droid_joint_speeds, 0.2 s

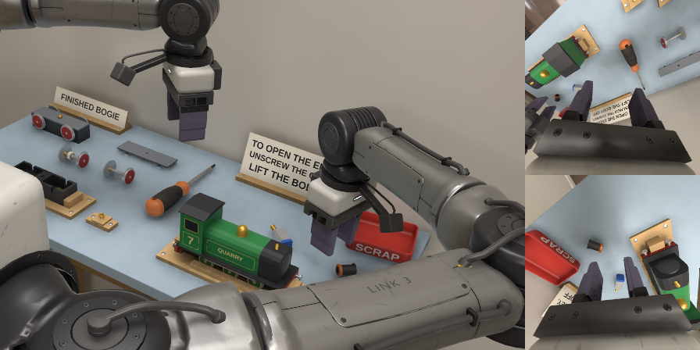R joints 92 44 -97 98 90 -84 -18, 549 -229 930, 0 0 -100, -95 32 0, 36. L joints 98 19 -89 88 98 -94 29, 542 32 1039, 0 0 -100, 65 76 0, 58. Torso joints 434. Base. Camera -183 -438 1499, 77 35 -53, 47 -88 10

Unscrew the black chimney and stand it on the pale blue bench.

[-0.02, -0.01, -0.03, -0.04, -0.01, 0.04, 1.69, 0.62, 0.00, 0.00, 0.00, 0.00, 0.00, 0.00, 0.00, 0.38, 0.001, 0.000, 0.000, 0.00]
